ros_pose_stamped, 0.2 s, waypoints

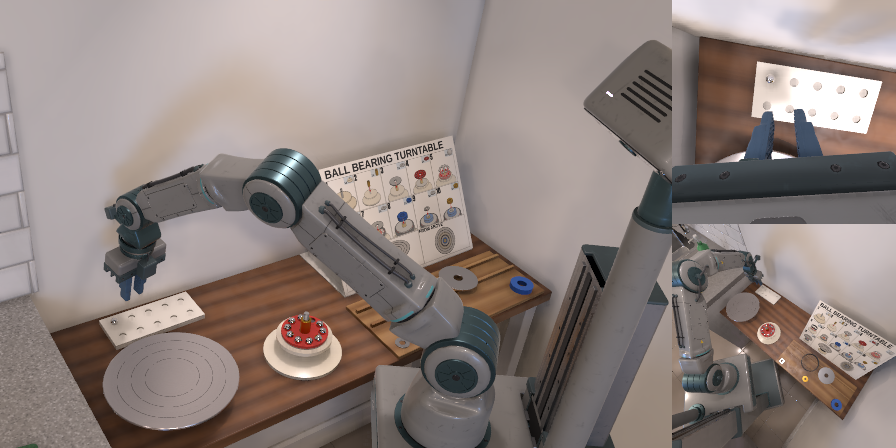R 657 -288 114, 15 -13 -98, -63 -78 1, 21. Base. Camera 326 865 1060, -4 -84 -54, -99 -2 10
pose: {position: {x: 0.6568, y: -0.2882, z: 0.1137}, orientation: {x: 0.938, y: -0.332, z: 0.094, w: 0.038}}
gripper: {position: 0.0209}
base: {forward: 0.0000, left: 0.0000, turn_left: 0.000}

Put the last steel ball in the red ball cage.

pose: {position: {x: 0.6979, y: -0.2944, z: 0.0546}, orientation: {x: 0.924, y: -0.366, z: 0.103, w: 0.042}}
gripper: {position: 0.0201}
base: {forward: -0.0001, left: 0.0000, turn_left: 0.000}
